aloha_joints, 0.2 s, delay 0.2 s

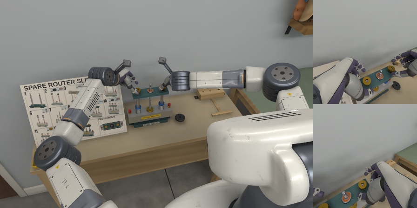R joints 103 20 -112 84 -129 65 -38, 729 -62 239, 46 40 -80, 65 -76 0, 36, tips 13 13 124, 16 84 126, 7 43 67, -10 41 59, -22 40 53. L joints 75 27 -62 65 83 -53 33, 734 67 242, -9 -59 -80, -99 15 -1, 36, tips 15 -13 124, 15 -83 125, 7 -44 67, -10 -40 58, -22 -40 53. Torso joints 683. Base. Camera -32 203 890, 69 -21 -70, -26 -97 4
[1.303, 0.468, -1.088, 1.130, 1.440, -0.929, 0.575, 0.37, 0.015, -0.013, 0.124, 0.015, -0.083, 0.125, 0.007, -0.044, 0.067, -0.010, -0.040, 0.058, -0.022, -0.040, 0.053, 1.795, 0.352, -1.956, 1.468, -2.253, 1.129, -0.667, 0.38, 0.013, 0.013, 0.124, 0.016, 0.084, 0.126, 0.007, 0.043, 0.067, -0.010, 0.041, 0.059, -0.022, 0.040, 0.053, 0.683, 0.000, 0.000, 0.000]

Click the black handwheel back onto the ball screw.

[1.351, 0.580, -1.225, 1.431, 1.112, -0.901, 0.874, 0.48, 0.015, -0.005, 0.124, 0.015, -0.088, 0.125, 0.006, -0.044, 0.074, -0.010, -0.040, 0.063, -0.021, -0.039, 0.059, 1.724, 0.482, -2.015, 1.589, -2.404, 1.051, -0.602, 0.47, 0.014, 0.005, 0.124, 0.015, 0.088, 0.125, 0.007, 0.043, 0.074, -0.010, 0.041, 0.064, -0.021, 0.039, 0.059, 0.682, 0.000, 0.000, 0.000]
